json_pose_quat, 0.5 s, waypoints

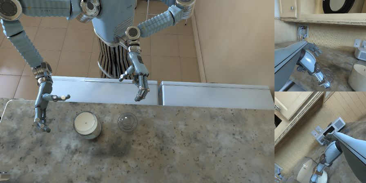R 327 -577 134, 89 44 -11, 45 -89 4, 108, tips 16 9 119, 25 170 118, 7 170 118, -12 171 113, -28 167 91. L 460 -285 171, 2 -74 -68, -98 12 -17, 108, tips 16 -23 126, 26 -155 127, 6 -155 128, -9 -63 72, -21 -61 63. Camera 702 -520 862, -27 33 -90, 69 72 5
{"right": {"position": [0.327, -0.577, 0.134], "rotation": [0.140, -0.722, -0.184, -0.652], "gripper": 0.108, "thumb": [0.016, 0.009, 0.119], "index": [0.025, 0.170, 0.118], "middle": [0.007, 0.170, 0.118], "ring": [-0.012, 0.171, 0.113], "little": [-0.028, 0.167, 0.091]}, "left": {"position": [0.460, -0.285, 0.171], "rotation": [0.244, 0.580, -0.709, 0.319], "gripper": 0.108, "thumb": [0.016, -0.023, 0.126], "index": [0.026, -0.155, 0.127], "middle": [0.006, -0.155, 0.128], "ring": [-0.009, -0.063, 0.072], "little": [-0.021, -0.061, 0.063]}}

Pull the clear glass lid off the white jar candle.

{"right": {"position": [0.328, -0.578, 0.134], "thumb": [0.016, 0.008, 0.118], "middle": [0.007, 0.171, 0.118], "ring": [-0.011, 0.170, 0.114], "little": [-0.028, 0.168, 0.091]}, "left": {"position": [0.460, -0.284, 0.171], "rotation": [0.245, 0.580, -0.709, 0.319], "thumb": [0.016, -0.023, 0.127], "index": [0.026, -0.156, 0.127], "ring": [-0.010, -0.063, 0.071], "little": [-0.020, -0.061, 0.062]}}
